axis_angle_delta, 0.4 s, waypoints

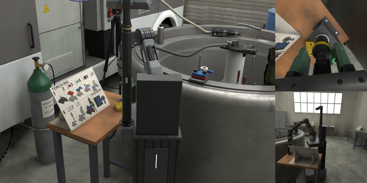R 509 209 1055, 12 7 -99, 47 -88 0, 53. Base. Camera -1694 105 1949, 90 0 -43, 1 -100 1

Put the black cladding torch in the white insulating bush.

position: 0.0 0.0 -3.2; rotation: 0.12 0.71 -0.70 0.2
base: 0.0 0.0 0.0
